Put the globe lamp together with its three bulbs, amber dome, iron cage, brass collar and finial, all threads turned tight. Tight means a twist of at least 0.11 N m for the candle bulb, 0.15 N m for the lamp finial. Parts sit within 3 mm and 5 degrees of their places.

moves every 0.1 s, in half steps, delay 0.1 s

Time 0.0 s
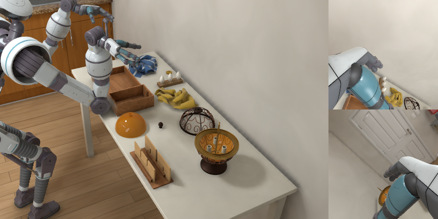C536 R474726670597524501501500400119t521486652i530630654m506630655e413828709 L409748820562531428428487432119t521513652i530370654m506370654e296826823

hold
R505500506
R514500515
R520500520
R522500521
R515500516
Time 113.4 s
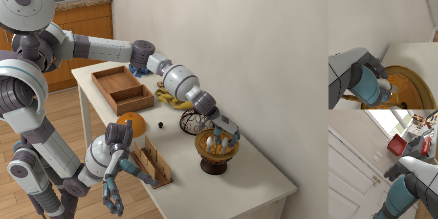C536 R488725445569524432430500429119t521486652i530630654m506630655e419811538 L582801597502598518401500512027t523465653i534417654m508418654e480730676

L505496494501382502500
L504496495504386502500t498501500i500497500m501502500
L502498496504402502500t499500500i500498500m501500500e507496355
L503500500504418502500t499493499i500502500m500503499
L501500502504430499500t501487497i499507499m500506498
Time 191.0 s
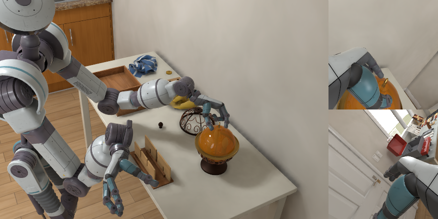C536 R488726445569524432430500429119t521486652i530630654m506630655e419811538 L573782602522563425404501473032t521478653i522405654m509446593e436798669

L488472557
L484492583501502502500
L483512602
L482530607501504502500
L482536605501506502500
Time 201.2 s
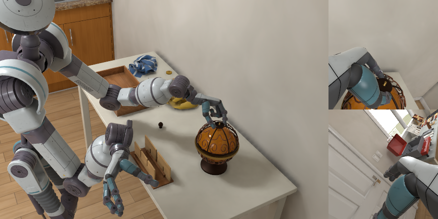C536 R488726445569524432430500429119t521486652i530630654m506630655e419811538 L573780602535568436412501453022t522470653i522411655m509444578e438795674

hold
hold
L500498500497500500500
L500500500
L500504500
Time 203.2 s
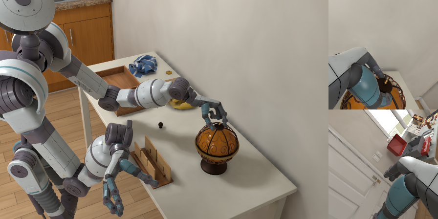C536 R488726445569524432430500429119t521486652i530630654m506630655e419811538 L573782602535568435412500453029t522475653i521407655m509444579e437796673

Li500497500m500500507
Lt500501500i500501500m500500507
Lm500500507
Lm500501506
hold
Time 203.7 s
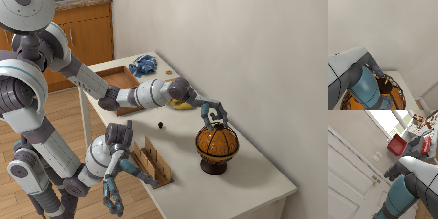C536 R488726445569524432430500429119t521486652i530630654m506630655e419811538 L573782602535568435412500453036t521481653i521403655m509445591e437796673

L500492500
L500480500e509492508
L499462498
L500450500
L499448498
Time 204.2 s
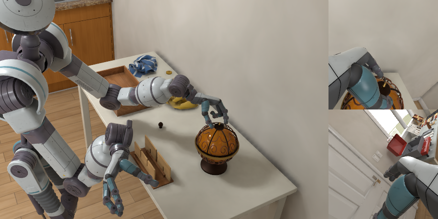C536 R488726445569524432430500429119t521486652i530630654m506630655e419811538 L573777602535567435412500453036t521481653i521403655m509446593e439795674

L500458500500502500500
L500474500
hold
hold
hold
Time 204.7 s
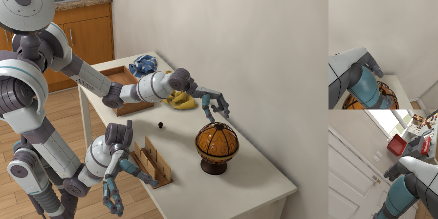C536 R488726445569524432430500429119t521486652i530630654m506630655e419811538 L573770602534567435411500454036t521481653i521403655m509446593e442792674

Lt500501500i500499500
Lt500508501i500491501
Lt500519501i500483501
Lt500526500i500473499
Li501480498
Lt500516497i501486497
Lt500508498
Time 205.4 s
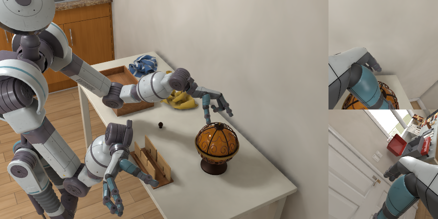C536 R488726445569524432430500429119t521486652i530630654m506630655e419811538 L573770602535567435411500454070t521503654i521379655m509446593e442792674

hold
hold
hold
L497496515500498500500t500497501i500504501
L491494535t500493502i500507502
L483502563503496500500t500490501i500509501
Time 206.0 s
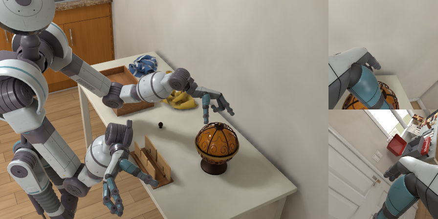C536 R488726445569524432430500429119t521486652i530630654m506630655e419811538 L572770603535567435412500453084t521513652i522372653m509446593e442792675

L476514584504496502500t500489501i500510501e467502558
L473522599505494504500t500490500i500510500e460504569
L475524605505492504500t500490500i500510500e457502569
L472532605506492505500t500490500i500511500
L473528606505490504500t500491499i500511495
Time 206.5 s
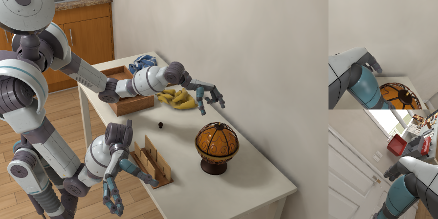C536 R488726445569524432430500428119t521486652i530630654m506630655e419811538 L567773625537570439414501449060t522498654i522388655m509446593e433793689

L472528605506490505500t500491496i500511489
L472532605508490507500t501491490i502510485
L473528606509488505500t502490485i501503492e454492558
L472530605509486505500t502492484i501503492e454490555
L474530604509486508500t500497497i500502499e456490551
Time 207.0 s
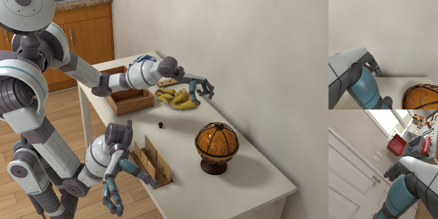C536 R488726445569524432430500428119t521486652i530630654m506630655e419811538 L560781652539575447419501441035t523481645i523405641m509446593e420793704

L474530604509484508500t500498495i501503495e460488546
L474530604510484510500
L474530604511482511500t501499495
L475528605511480511500
L474530604511480511500
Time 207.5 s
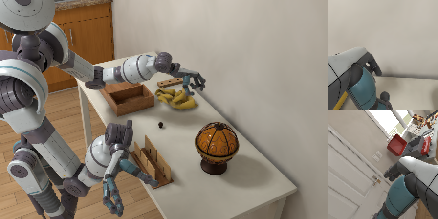C536 R488726445569524432430500428119t521486652i530630654m506630655e419811538 L553789680540582459428500430029t524477634i524408636m509446593e410790716

L474530604511480511500e473482536
L473530602511480514500
L474528604511478514500
L477528604511478514500
L475530602509478515500
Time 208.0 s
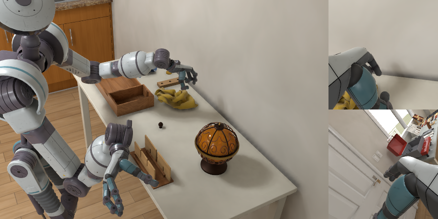C536 R488726445569524432430500429119t521486652i530630654m506630655e419811538 L546796708537589474442500419029t524477634i524408635m509446593e403786724

L475530602509478515500e491478525
L477530604509478515500e494476525
L475530605509478515500e497478522
L475532605508480517500e499480518
L477530604507480515500e501480517
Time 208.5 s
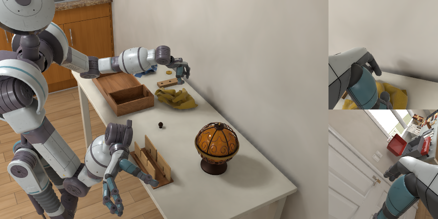C536 R488726445569524432430500429119t521486652i530630654m506630655e419811538 L539804735528595487459500409029t524477634i524408635m509446593e400781730

L478526606505480514500
L475532605505482514500
L475532605505484514500
L475530605505484514500
L476528607504484512500e509478515
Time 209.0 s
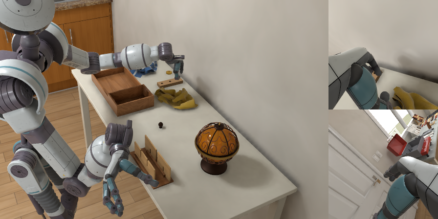C536 R488726445569524432430500429119t521486652i530630654m506630655e419811538 L532812763517598495474500403029t524477634i524408635m509446593e401777733

L476530607503486510500e512476516
L475530605503488510500e513478513
L475530605502488509500e517480509
L476530607503488508500e520478507
L476532607503490508500
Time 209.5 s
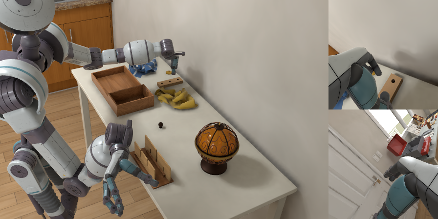C536 R488726445569524432430500429119t521486652i530630654m506630655e419811538 L525820791508600498486499401029t524477634i524408635m509446593e404771737

L476530607502492506500
L477536604502492506500
L479540597504492505500
L482542585502494503500
L488540560502496503500
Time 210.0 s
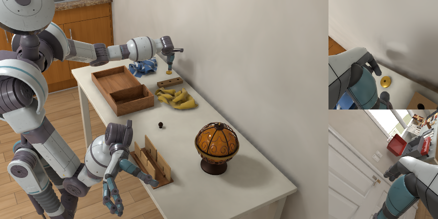C536 R488726445569524432430500429119t521486652i530630654m506630655e419811538 L518828816502600499494499400029t524477634i524408635m509446593e413765737

L494532535
L499518511
L500506503
hold
hold
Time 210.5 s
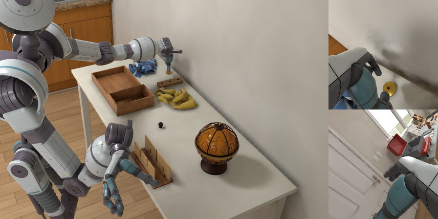C536 R488726445569524432430500429119t521486652i530630654m506630655e419811538 L515835827500600499496499400029t524477634i524408635m509446593e420762735

hold
hold
L503500500
L503500500
hold
hold
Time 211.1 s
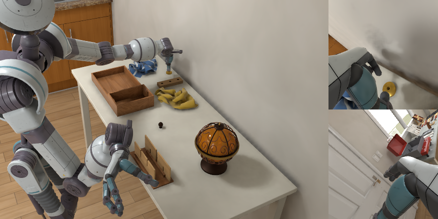C536 R488726445569524432430500429119t521486652i530630654m506630655e419811538 L516835827500600500496500400029t524477634i524408635m509446593e420762735

L500516497
L499530496500498500500
L499546496
L502548499
L503540500
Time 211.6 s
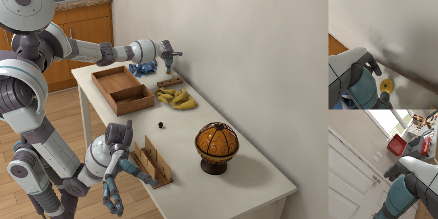C536 R488726445569524432430500429119t521486652i530630654m506630655e419811538 L515841826500600500497500400029t524477634i524408635m509446593e423763733

L502528499
hold
L499508498
Li500499501
Lt500498500i500501501
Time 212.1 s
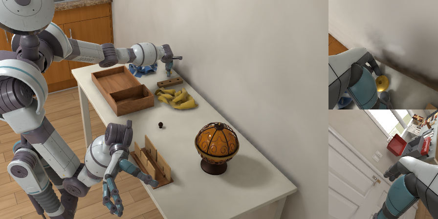C536 R487726445569524432430500429119t521486652i530630654m506630655e419811538 L516846827500600500497500400029t524477634i525408635m509446593e426762731

Lt500495500i501505501
Lt500491500i501508501
Lt500489500i501511501
Lt500490500i501511501
Lt500501499i500501500
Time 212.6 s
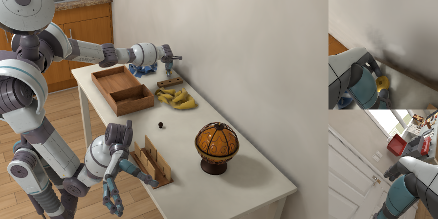C536 R488726445569524432430500429119t521486652i530630654m506630655e419811538 L516846827500600501497501400019t524469634i525414635m509446593e426762731

Lt501496497i501506497m500500497
Lt501490494i502511494m500501496
Lt501488495i502512495
Lt501486496i502514496m500500496
Lm500500496
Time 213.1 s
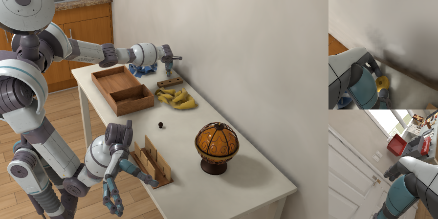C536 R488726445569524432430500429119t521486652i530630654m506630655e419811538 L516847827500600500497500400019t525470633i525415634m509447589e426763731

Lm500500496
Lm500500496
hold
L500502500m500500496
L500498500
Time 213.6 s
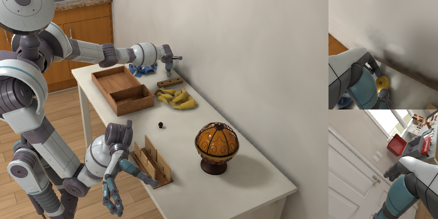C536 R488726445569524432430500429119t521486652i530630654m506630655e419811538 L516846827500600500497500400019t525470633i525415634m509446583e426762731

L500492500m500499497
L500484497
L503474490
L503468478m500499499
L511462451500504500500
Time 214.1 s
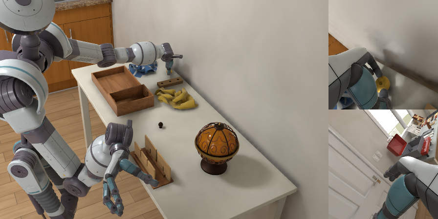C536 R488725445569524432430500429119t521486652i530630654m506630655e419811538 L516843825500600500497500400019t525470634i525415635m509445580e424763732

L518458428500508500500e445524514
L523458406500510500500e449524512
L525460395498512501500
L528464390498514501500
L528466390498514501500
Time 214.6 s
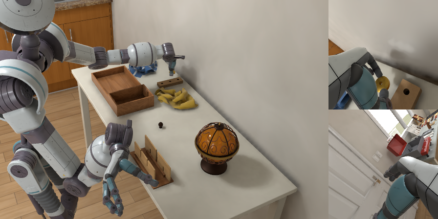C536 R488726445569524432430500429119t521486652i530630654m506630655e419811538 L521833807500600501491501400020t525470634i525415635m509444579e411769735

L528468390498514501500
L528468390498516501500
L530468388498518501500e496510495
L530466388497520500500e501506494
L528466390497522500500
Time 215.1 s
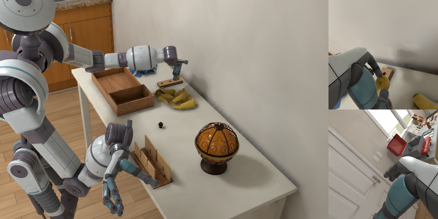C536 R488726445569524432430500429119t521486652i530630654m506630655e419811538 L528825778500600501477501403020t525470634i525415635m509444579e407774733

L528464390498524501500
L527470388498526501500
L530470388498526501500
L531466390498528501500e519504488
L530466391498530501500e521500488
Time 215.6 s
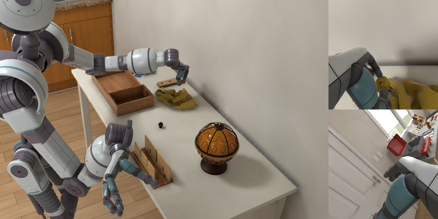C536 R488726445569524432430500429119t521486652i530630654m506630655e419811538 L537816747500600501455501411020t525470634i525415635m509444579e409777730

L528466390497530500500e523502487
L528464390497530500500
L528468390498532501500
L530466391500532500500
L530466391499532498500
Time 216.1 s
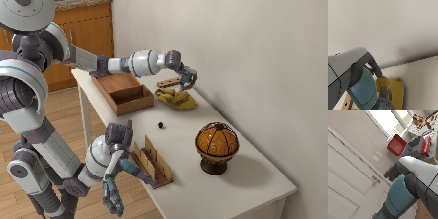C536 R488726445569524432430500429119t521486652i530630654m506630655e419811538 L543808721500600501435500424020t525470634i525415635m509444579e415778726

L528468390497532500500
L528466390498530501500e540496474
L528466390500530500500
L530466391499528498500
L528470390497528500500
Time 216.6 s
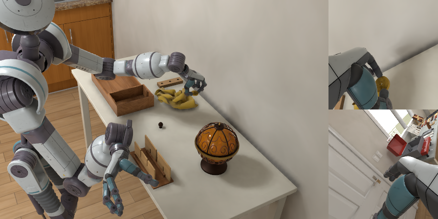C536 R488725445569524432430500429119t521486652i530630654m506630655e419811538 L551799693500600501416501445020t525470634i525415635m509444579e425777719

L527468391498526501500
L528466390500524500500
L528466390499524498500e553490454
L528466390499522498500e553488451
L528466392500520500500e555488447
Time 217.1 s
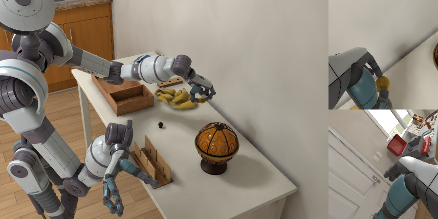C536 R488726445569524432430500429119t521486652i530630654m506630655e419811538 L559790662500600501405500468020t525470634i525415635m509444579e439777707

L528468390500518500500e556488439
L528468390498516501500e554486436
L528464390497514500500e554482433
L528466390499512498500
L527470391500512500500
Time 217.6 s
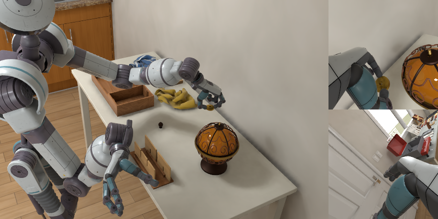C536 R488725445569524432430500429119t521486652i530630654m506630655e419811538 L566782636500600500402500481020t525470634i525415635m509444579e453773691

L527468398499512498500
L523472409499510498500
L516484432500506500500
L510488454500504500500
L506494478
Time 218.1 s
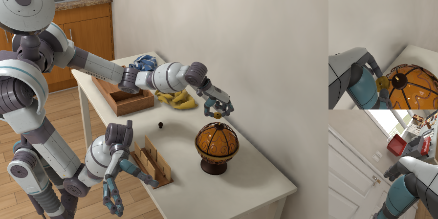C536 R488726445569524432430500429119t521486652i530630654m506630655e419811538 L573775611499600501401499490020t525470634i525415635m509444579e464768674

hold
L500500503499500498500
hold
L502500499t500486495i503514494
L502502486497500500500
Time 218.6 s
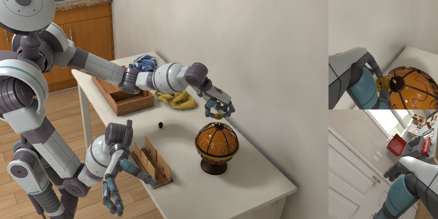C536 R488726445569524432430500429119t521486652i530630654m506630655e419811538 L573775609500600500400500490020t525470634i525415635m509444579e465767672

L505502474496500501500
L506504468496500501500
L504502469496500501500
L503506480497500500500
L501508494
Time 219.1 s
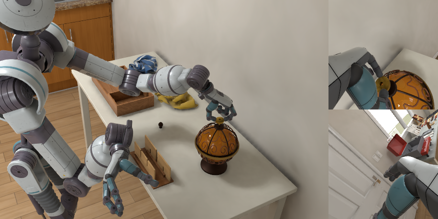C536 R488726445569524432430500429119t521486652i530630654m506630655e419811538 L574775602500600497400499491019t524470634i526416635m509444579e466767668

L500514500e498502507
L500518500
L501520502
L500520500
L500520500
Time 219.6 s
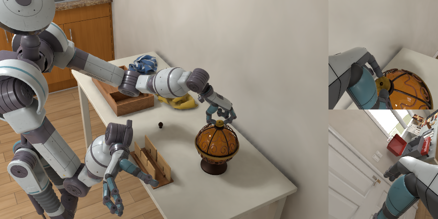C536 R488726445569524432430500429119t521486652i530630654m506630655e419811538 L574779602500600496400500491019t524470634i526416635m509444579e465768668

L500518500
L501512502
hold
L500508500
hold
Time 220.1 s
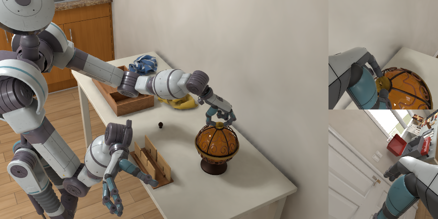C536 R487726445569524432430500429119t521486652i530630654m506630655e419811538 L574782602500600496400500491019t524470634i527415635m509444579e464770668

Lt502490497i501511496
Lt500497499i500504498
Lt500501500i500500499
L501506502i500499500
Lt500502500
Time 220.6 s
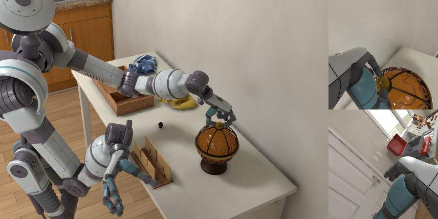C536 R488726445569524432430500429119t521486652i530630654m506630655e419811538 L574782602500600496400499491020t524470633i526414635m509444579e464770668

Li500499500
Lt500504500i500497500
Lt500507502i499493500m500501504
Lm500500507
Lt500502500m500500507
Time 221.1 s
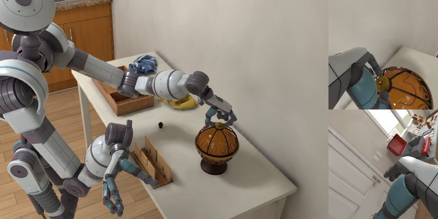C536 R488726445569524432430500429119t521486652i530630654m506630655e419811538 L574783602500600496400500491028t524476634i526409635m509445581e464770669

Li499499500m500500508
Lm500500506
Lm500501506
L500500500
L500496500
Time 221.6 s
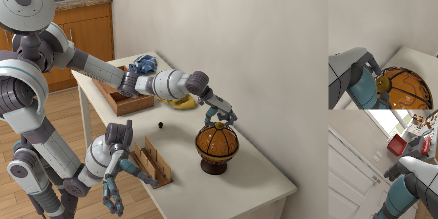C536 R488726445569524432430500429119t521486652i530630654m506630655e419811538 L574783602500600496400500491030t524477634i525407635m509445591e464770669

L500482500
L500466500
L500458500
L499460498
L499476498
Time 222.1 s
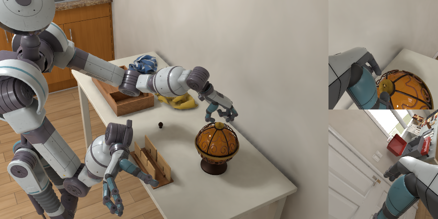C536 R488725445569524432430500429119t521486652i530630654m506630655e419811538 L574776602500600496400500490030t524477633i524407635m509446593e466768668

hold
hold
hold
hold
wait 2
L498500501
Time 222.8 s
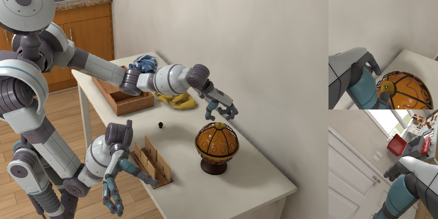C536 R488726445569524432430500429119t521486652i530630654m506630655e419811538 L574774602500600496400500490030t524477633i524407635m509446593e467767668

hold
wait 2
Lt500500502i500499503m500500501
Lt501505510i500491512m499498514
Lt502519518i502478518m498485539
Lt501529517i506469514m499451556
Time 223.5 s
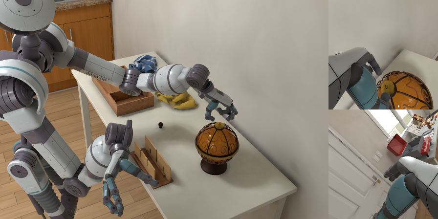C536 R488726445569524432430500429119t521486652i530630654m506630655e419811538 L574774602500600496400500490036t524480640i524401644m508446601e466767668

Lt498529508i508476506m501435546
Lt498518501i507488501m502446522
Lt497508499i504496500m502471503
Lt498504499m501484499
hold
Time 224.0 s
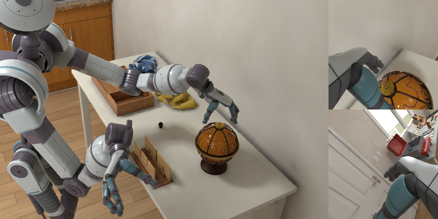C536 R488726445569524432430500429119t521486652i530630654m506630655e419811538 L574774602500600496400500491118t522512652i533371654m509377655e466767668

Lt499497501i500501500m500501500
L495500506t500492501i500504500m500508500
L489500519t500489501i500506500m500512500
L479508541500498500500t500488500i501506499m500511500
L470522563500494500500t500490500i501506499m500511500
